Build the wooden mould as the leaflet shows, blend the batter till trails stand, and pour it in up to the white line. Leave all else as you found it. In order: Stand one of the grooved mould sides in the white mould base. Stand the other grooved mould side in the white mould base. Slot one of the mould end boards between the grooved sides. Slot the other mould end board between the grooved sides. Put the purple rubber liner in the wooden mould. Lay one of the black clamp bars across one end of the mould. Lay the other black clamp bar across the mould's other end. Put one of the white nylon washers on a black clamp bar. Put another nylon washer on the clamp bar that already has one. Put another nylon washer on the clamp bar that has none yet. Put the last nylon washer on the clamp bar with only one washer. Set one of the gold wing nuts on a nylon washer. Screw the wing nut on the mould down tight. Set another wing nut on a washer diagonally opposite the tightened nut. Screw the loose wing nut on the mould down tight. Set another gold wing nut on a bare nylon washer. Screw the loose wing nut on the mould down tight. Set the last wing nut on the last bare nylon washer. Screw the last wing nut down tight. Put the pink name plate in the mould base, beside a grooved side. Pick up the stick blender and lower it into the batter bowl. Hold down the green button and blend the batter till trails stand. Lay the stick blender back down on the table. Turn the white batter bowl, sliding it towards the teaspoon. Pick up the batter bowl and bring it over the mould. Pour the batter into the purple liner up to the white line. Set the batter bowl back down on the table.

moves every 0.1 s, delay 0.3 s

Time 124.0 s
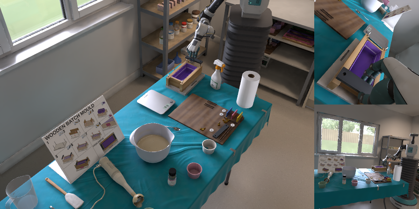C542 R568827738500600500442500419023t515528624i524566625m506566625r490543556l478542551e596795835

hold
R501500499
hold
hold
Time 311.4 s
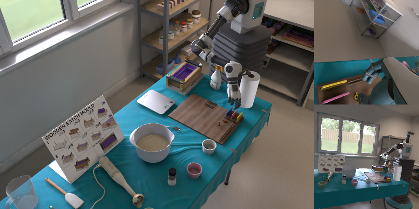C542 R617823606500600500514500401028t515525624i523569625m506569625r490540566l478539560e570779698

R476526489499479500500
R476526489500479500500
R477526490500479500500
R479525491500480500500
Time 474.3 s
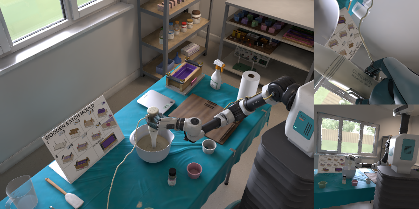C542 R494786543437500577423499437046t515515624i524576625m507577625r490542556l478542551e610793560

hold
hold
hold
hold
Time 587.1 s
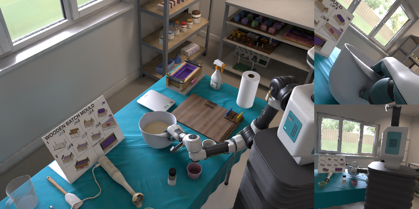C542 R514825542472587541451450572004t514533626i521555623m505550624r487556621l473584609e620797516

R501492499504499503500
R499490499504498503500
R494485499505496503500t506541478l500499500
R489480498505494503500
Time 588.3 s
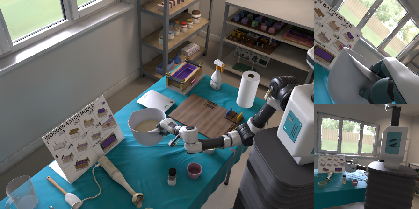C542 R502813542462586536438448559003t516536625i521558624m503551626r487558621l473584609e615795520

R478464502503484504500
R480465502503484504500
R481466503503485504500
R483467504503485504500
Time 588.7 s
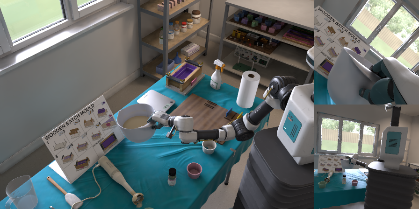C542 R491802543457586528427449545003t515536625i521558624m503551625r487558621l473584609e608792526

R485468505502485504500
R488469506502485505500
R490470506502485505500
R492471507502485505500
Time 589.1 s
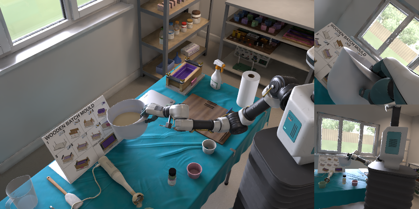C542 R482792544452586518419449528003t515536625i521558624m503551626r487558621l473584609e601788534

R495472507501485504500
R497473508501485504500
R500475508501485505500
R501476509501484505500i499489497m501495497r501498499
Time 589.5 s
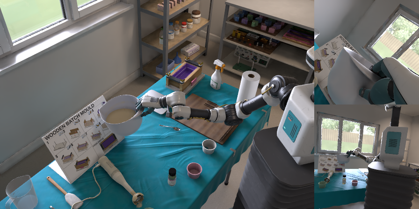C542 R477783546450586509415449511003t516536625i521558624m503551626r487558621l473584609e597782543

R504477509500484505500
R506478510500485504500
R509479510500485504500i500487496l499500500
R511480510500485505500
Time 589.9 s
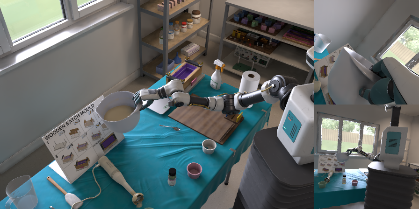C542 R475776549449586498414449493003t516536625i521558624m503551626r487558621l473584609e596775556

R513482511499485505500
R514483511499485504500
R516484511499484504500
R518485511498484504500
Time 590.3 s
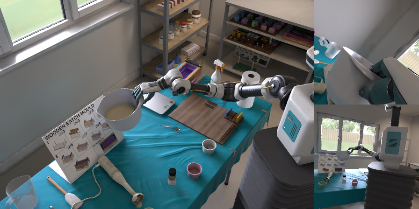C542 R478770553451586489417450475004t516536625i522559625m504551626r488559621l473584609e598765569

R519486512498485504500
R520486511498485504500
R521487511498485503500
R522488510498484503500
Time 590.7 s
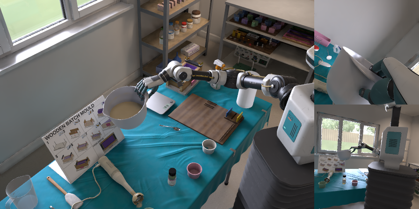C542 R483767558455587479424450458004t516536625i522559625m504551626r488559621l473585609e602752580

R522488509497485503500t505541478m501495497r500498500l501499500
R521488509497486503500
R519489508497487503500
R517490506497489503500
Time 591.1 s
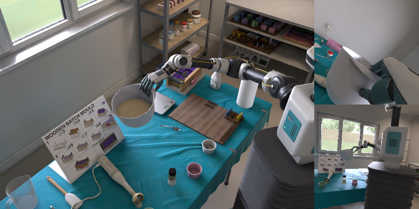C542 R491764563461587471434451444004t516536625i522559625m504551626r488559621l473585609e605740587

R514492504496491503500r500496499
R511492502496494503500
R507493501
R504493500497499502500
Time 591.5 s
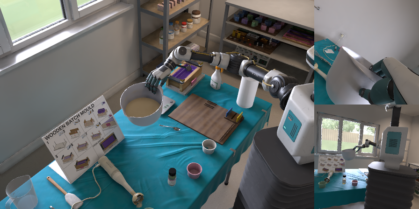C542 R498762566466587465444451433004t516536625i522559625m504552626r488560622l474585609e605735588

R503494499495500502500
R502494498493500503500
hold
R502493499494500503500t505541477i498489496m500496497l499499500
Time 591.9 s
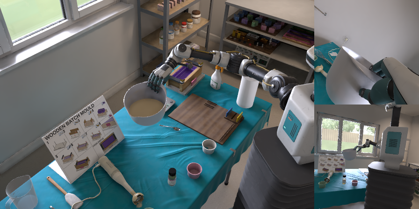C542 R500762567468587462448451430004t516536625i522559625m504552626r488560622l474585609e605734588

R502493499495500503500
R502494499
R502494499496500503500
Ri500488497m500495498r500496499l500498500
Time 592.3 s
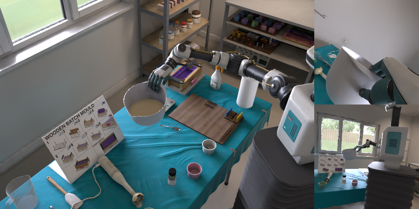C542 R500762567468586459448448432004t515536625i521559624m504551625r488560622l474584609e605735588

R503493499496500503500
B499500501
Ri500485495m501496498 B496499502
B493498503
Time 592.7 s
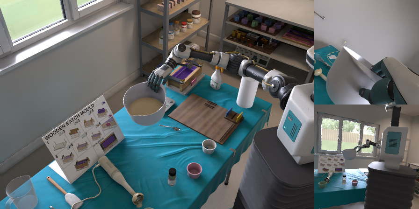C542 R500762567468585458448447433004t516536625i520559624m504552625r487560622l473583609e604735588

B490496505
Ri499488497m500496498l500499500 B488496506
B485495508
B483494509
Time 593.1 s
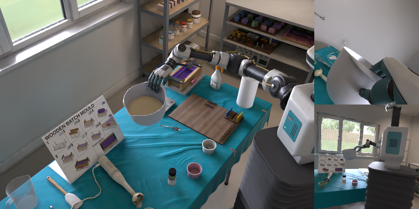C542 R501762566468585458448447433004t516536625i521559625m504552626r487559622l473582609e605735589

R502494498i500485495l500499500 B480493511
B477492512
B474491513
B472490515
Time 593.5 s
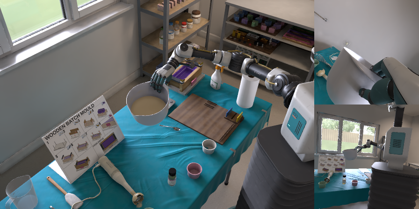C542 R504762567469585457450447432005t516536625i520561626m504551626r487559622l473582608e608735591

B471490516
B468489517
Ri499488496r501496498l501499500 B465488518
B463487520
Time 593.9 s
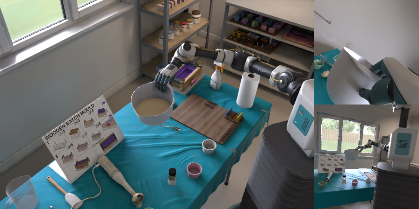C542 R510762567471585456453447430004t516536625i521560625m504551626r487559622l473581608e613735595

B461486521
B459486521
Rr500498499 B457485522
B455484524
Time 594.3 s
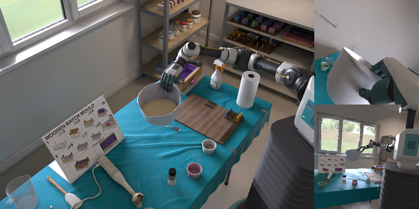C542 R517762568473585454456447427004t516536625i520560625m504551626r488558621l474581608e619735601

B454483525
B452483526
B451483526
B449482526
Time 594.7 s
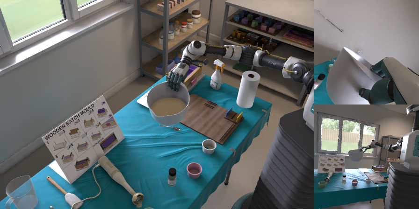C542 R526762569476585453460447425004t516536625i520560624m504551626r488559621l474581608e626735609

B448481527
B447481528
Rt505542477m500497498l499499500 B446481529
B445480529
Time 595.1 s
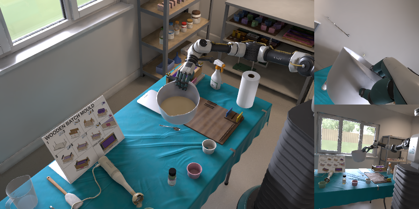C542 R538762572480585451467447422004t516536625i520560624m504551626r488559621l474581608e633735619

B445480529
B444480530
B443479531
B443479531
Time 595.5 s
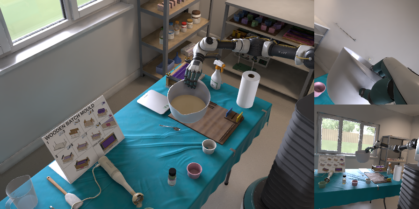C542 R548762575484585450473447420004t516536625i520560625m504552626r488559621l473581608e641735631

B442479531
B443480530
R502494500496500502500 B442479530
R502493500 B443479530
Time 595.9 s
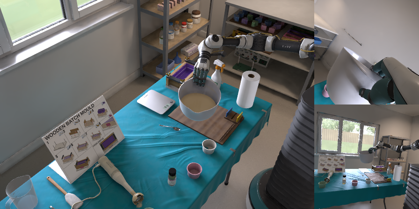C542 R561762581489585448481447417004t516536625i520560625m504552626r488559621l473581608e647735644

B444479530
B444480530
B445480530
B445480529
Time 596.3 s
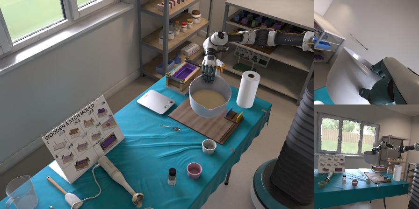C542 R573762587493585447489447416004t516536625i520560625m504552626r488559621l473581608e653735657

B446481529
B446481528
B448481528
B449482527
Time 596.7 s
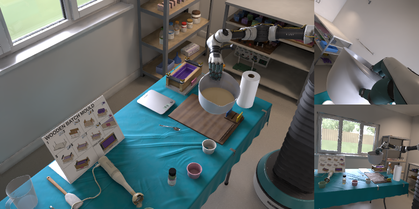C542 R584762594497585447496447415004t516536625i520560625m504552626r488559621l473581608e657735671

B450482527
B452483526
B454484524
B455484523
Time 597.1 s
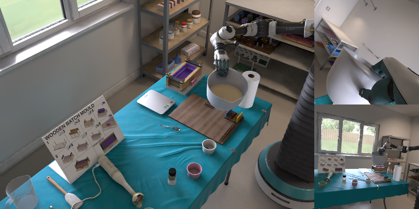C542 R593761602502585447503447415004t516536625i520560625m504552626r488559621l473581608e660735684

B457484523
B460485522
Rt504542476i500487496r500498499l499498501 B461487521
B462487520
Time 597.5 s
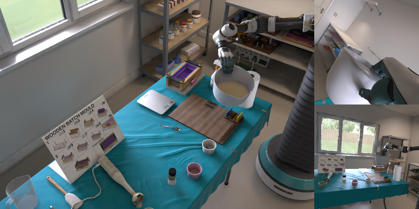C542 R601762609506585447509447416005t516536625i520560625m504552626r488559621l473581608e662735696

B465488519
Rl500499500 B467488517
B470490516
B472490515
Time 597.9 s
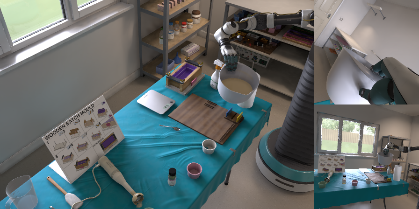C542 R607762615509585448514447416005t515536625i520560625m504552626r488559621l473581609e662735705

B475492513
B477492512
B480493511
B482494509
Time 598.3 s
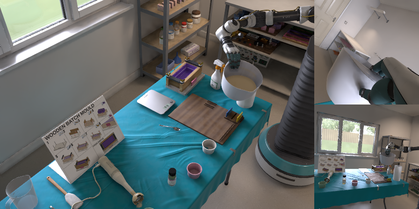C542 R612762621511585448518447417004t515536625i520560625m504552626r487560621l473582608e663735713

B485495508
B488496507
B491497505
B493498503
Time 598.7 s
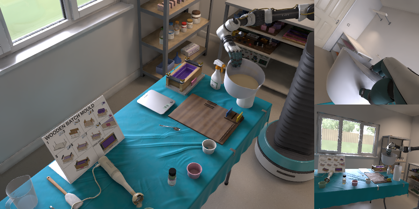C542 R615762624513585449521447418004t515536625i520560625m504552626r487560621l473582608e662735719

B496498502
hold
hold
hold
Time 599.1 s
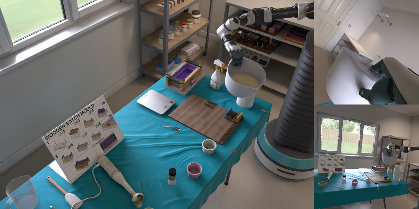C542 R616762626514585449522447418005t515536625i520560625m504552626r487560621l473582608e662735721

hold
hold
hold
hold
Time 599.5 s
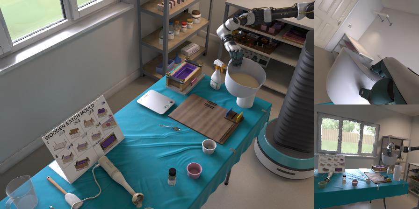C542 R616762626514585449522447418005t515536625i520560625m504552626r487560621l473582608e662735722

hold
hold
R503494502
hold
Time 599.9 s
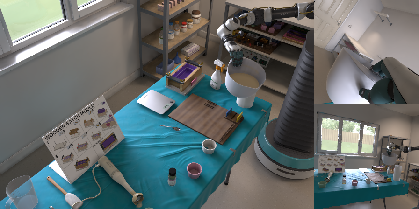C542 R616762626514585449522447418004t515536625i520560625m504552626r487560621l473582608e662735722

B499498500
B497497501
B496495502
B495494502
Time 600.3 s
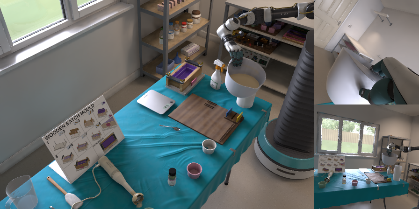C542 R616762626514585449522447418005t515536625i520560625m504552626r487560621l473582608e662735722

B493492502
B492491503
Rt505543475m500497499r500498500 B491489503
B490488503
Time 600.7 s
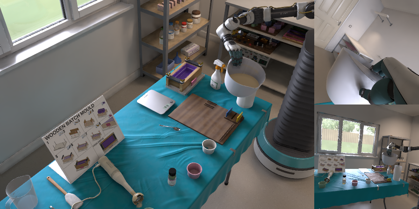C542 R615762628514585449523447418004t515536625i520560625m504552626r487560621l473582608e661734724

B488487504
B487485505
B486484505
B486483505
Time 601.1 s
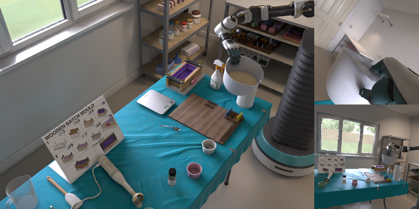C542 R613762631514585449523447418004t515536625i520560625m504552626r487560622l473582608e658734728

B484481505
B483479506
B482478507
B481478507
